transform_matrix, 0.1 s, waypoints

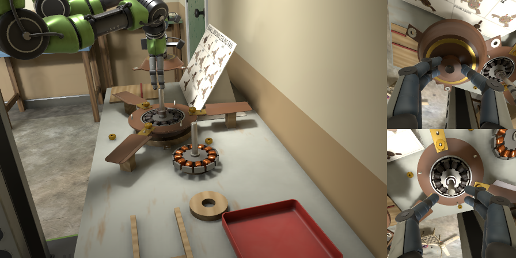R 430 28 184, -1 -3 -100, -24 -97 3, 48, tips 0 -33 146, 12 32 146, -12 32 147. L 472 251 217, -1 4 -100, 20 -98 -4, 33, tips 0 24 144, 12 -25 147, -12 -26 147. Base. Camera 312 -995 526, 19 87 -45, 97 -23 -4
right matrix: 0.970 -0.241 -0.008 0.430 -0.241 -0.970 -0.028 0.028 -0.001 0.029 -1.000 0.184; gripper: 0.048; thumb: 0.000 -0.033 0.146; index: 0.012 0.032 0.146; middle: -0.012 0.032 0.147
left matrix: 0.980 0.197 -0.006 0.472 0.197 -0.980 0.039 0.251 0.002 -0.039 -0.999 0.217; gripper: 0.033; thumb: 0.000 0.024 0.144; index: 0.012 -0.025 0.147; middle: -0.012 -0.026 0.147
base: 0.000 0.000 0.000

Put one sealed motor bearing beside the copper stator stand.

right matrix: 0.969 -0.247 -0.012 0.431 -0.248 -0.969 -0.023 0.027 -0.006 0.025 -1.000 0.157; index: 0.012 0.031 0.146; middle: -0.012 0.031 0.147
left matrix: 0.983 0.184 -0.003 0.471 0.184 -0.982 0.037 0.251 0.004 -0.037 -0.999 0.217; gripper: 0.019; thumb: 0.000 -0.005 0.130; index: 0.012 0.002 0.137; middle: -0.012 0.000 0.137
